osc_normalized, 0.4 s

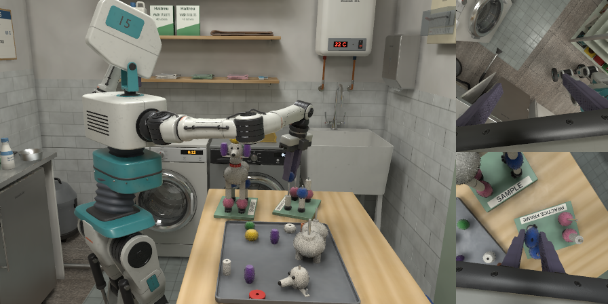R 463 -455 150, 0 17 -99, 100 -3 0, 29. L 350 476 437, 0 0 -100, 0 -100 0, 128. Base. Camera -689 -1346 621, 66 71 -25, 73 -68 1

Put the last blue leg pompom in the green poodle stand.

[-0.005, 0.004, -0.112, -0.006, -0.012, -0.013, 0.60, 0.000, 0.000, 0.000, 0.000, 0.000, 0.000, -1.00, 0.000, 0.000, 0.000]
